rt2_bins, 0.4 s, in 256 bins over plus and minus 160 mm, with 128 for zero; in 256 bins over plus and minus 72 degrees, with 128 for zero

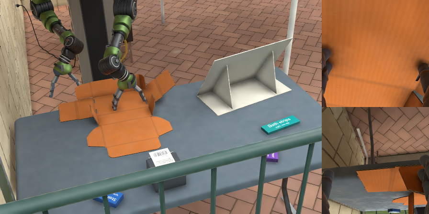R 375 -235 776, 49 -5 -87, 6 100 -3, 126, tips 0 -75 146, 12 74 146, -12 74 147. L 549 39 756, 0 0 -100, -9 100 0, 126, tips 0 76 145, 12 -74 146, -12 -75 146. Base. Camera 2211 -247 1876, -80 21 -57, 29 96 -5

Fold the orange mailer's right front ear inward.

0 166 133 129 129 143 128 0 128 128 128 128 128 128 128 128 128 128 128 128 128 128 128 0 128 128 128 128 128 128 128 128 128 128 128 128
